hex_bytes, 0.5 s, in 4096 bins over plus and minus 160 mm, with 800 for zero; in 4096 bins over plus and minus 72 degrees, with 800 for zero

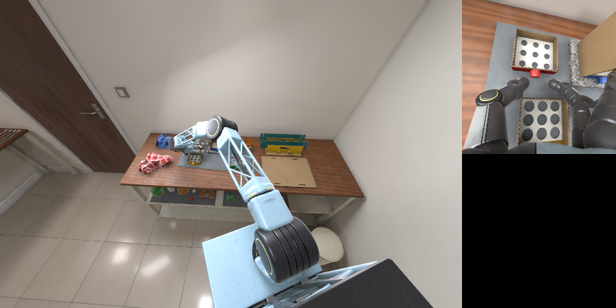R -311 937 905, 23 77 59, 97 -20 -11, 37, tips 0 -31 176, 30 125 157, 0 29 178, -30 125 157. Camera 1780, 0 74 67, 100 0 0

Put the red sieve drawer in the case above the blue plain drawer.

81779C8057FC7FD7FAC13800800800800800800800800800800800800
